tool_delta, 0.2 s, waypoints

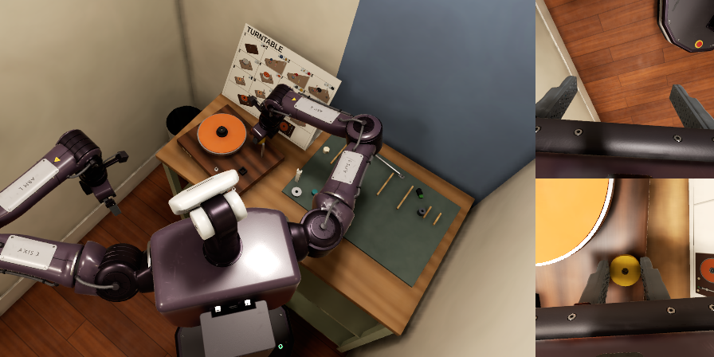R 43 1217 816, -19 97 16, 65 0 76, 36. L -409 1105 513, 0 100 0, 54 0 -84, 110. Base. Camera 1293, 5 88 47, 100 -6 0

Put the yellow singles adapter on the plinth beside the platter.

R500500502500499500491 L500500500 B500500500
